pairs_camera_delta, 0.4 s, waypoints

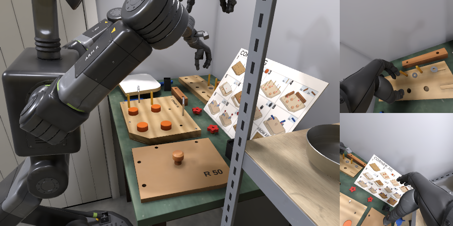R 109 -301 693, -1 88 47, 95 -14 27, 96, tips 15 -12 123, 21 106 124, 4 106 125, -13 107 122, -28 104 102. L 157 -228 1183, -1 89 46, -77 29 -57, 38, tips 15 -21 124, 24 -73 125, 6 -73 125, -10 -40 66, -22 -39 60. Base. Camera 492, 1 -88 -47

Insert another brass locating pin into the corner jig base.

R: position x=+0 y=+0 z=+0 rotation rx=+0.0 ry=+0.0 rz=+0.1 thumb thumb_x=+0 thumb_y=+0 thumb_z=+0 | L: position x=+43 y=+3 z=+40 rotation rx=-0.2 ry=+3.9 rz=+1.6 grip=-1 thumb thumb_x=+0 thumb_y=+0 thumb_z=+0 index index_x=+0 index_y=+0 index_z=+0 middle middle_x=+0 middle_y=+0 middle_z=+0 ring ring_x=+0 ring_y=+0 ring_z=+0 little little_x=+0 little_y=+0 little_z=+0
